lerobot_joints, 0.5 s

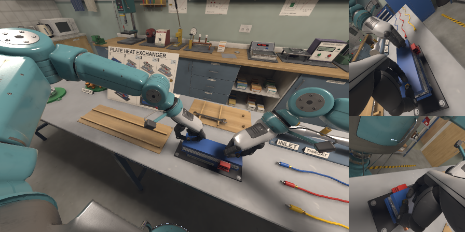R joints 105 39 -97 103 125 -66 -64, 422 -90 75, 0 0 -100, -49 87 0, 8, tips 17 31 106, 18 64 108, 6 44 74. L joints 121 44 -116 122 99 -35 -3, 422 75 75, 0 0 -100, -24 97 0, 8, tips 18 -30 106, 18 -64 108, 6 -43 74. Torso joints 240. Base. Head 22 44. Camera 171 30 438, 67 27 -69, 38 -93 0
{"right_j1.pos": 104.9, "right_j2.pos": 39.2, "right_j3.pos": -97.0, "right_j4.pos": 103.2, "right_j5.pos": 125.0, "right_j6.pos": -66.0, "right_j7.pos": -64.2, "right_grip.pos": 8, "right_thumb_x.pos": 17.3, "right_thumb_y.pos": 30.6, "right_thumb_z.pos": 105.9, "right_index_x.pos": 17.6, "right_index_y.pos": 63.8, "right_index_z.pos": 107.8, "right_middle_x.pos": 5.9, "right_middle_y.pos": 43.5, "right_middle_z.pos": 73.9, "left_j1.pos": 121.3, "left_j2.pos": 43.5, "left_j3.pos": -116.1, "left_j4.pos": 122.3, "left_j5.pos": 98.6, "left_j6.pos": -35.5, "left_j7.pos": -3.0, "left_grip.pos": 8, "left_thumb_x.pos": 17.5, "left_thumb_y.pos": -30.2, "left_thumb_z.pos": 106.5, "left_index_x.pos": 18.0, "left_index_y.pos": -63.6, "left_index_z.pos": 107.9, "left_middle_x.pos": 5.9, "left_middle_y.pos": -43.0, "left_middle_z.pos": 74.3, "t1.pos": 240.1, "forward.pos": 0.0, "left.pos": 0.0, "turn_left.pos": 0.0, "pan.pos": 22.1, "tilt.pos": 44.0}

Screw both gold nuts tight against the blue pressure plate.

{"right_j1.pos": 103.8, "right_j2.pos": 21.4, "right_j3.pos": -96.3, "right_j4.pos": 85.7, "right_j5.pos": 128.3, "right_j6.pos": -97.2, "right_j7.pos": -107.8, "right_grip.pos": 8, "right_thumb_x.pos": 17.2, "right_thumb_y.pos": 30.7, "right_thumb_z.pos": 105.9, "right_index_x.pos": 17.3, "right_index_y.pos": 63.3, "right_index_z.pos": 107.6, "right_middle_x.pos": 5.8, "right_middle_y.pos": 43.7, "right_middle_z.pos": 73.5, "left_j1.pos": 121.2, "left_j2.pos": 43.5, "left_j3.pos": -116.1, "left_j4.pos": 122.2, "left_j5.pos": 98.4, "left_j6.pos": -35.5, "left_j7.pos": -2.1, "left_grip.pos": 9, "left_thumb_x.pos": 17.9, "left_thumb_y.pos": -30.3, "left_thumb_z.pos": 106.5, "left_index_x.pos": 17.7, "left_index_y.pos": -62.8, "left_index_z.pos": 108.0, "left_middle_x.pos": 5.9, "left_middle_y.pos": -43.1, "left_middle_z.pos": 74.6, "t1.pos": 240.8, "forward.pos": 0.0, "left.pos": 0.1, "turn_left.pos": 0.0, "pan.pos": 22.1, "tilt.pos": 44.0}
